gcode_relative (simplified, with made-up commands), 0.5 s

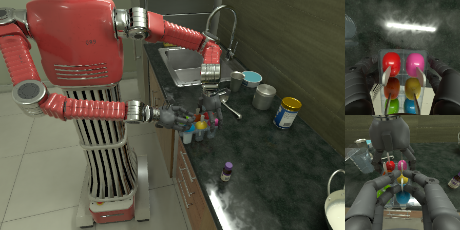R 317 429 1006, -18 91 -38, 98 19 -1, 2, tips 18 -10 146, 18 8 146, -18 9 146, -18 -10 146. L 270 530 959, -3 14 -99, 98 21 0, 97, tips 18 58 148, 18 -55 147, -18 -55 147, -18 57 147. Camera 957 257 1591, -75 12 -65, 13 99 3

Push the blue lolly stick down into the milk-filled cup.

T1 G91 G1 X0.4 Y-3.1 Z3.1 A0.0 B0.0 C0.0 S23.1
T1 M100 (thumb) 0.0 -4.8 0.2
T1 M100 (index) 0.0 4.4 0.3
T1 M100 (middle) 0.0 4.9 0.5
T1 M100 (ring) 0.0 -5.7 1.1
T2 G91 G1 X0.0 Y0.0 Z0.0 A0.0 B0.0 C0.0 S82.6
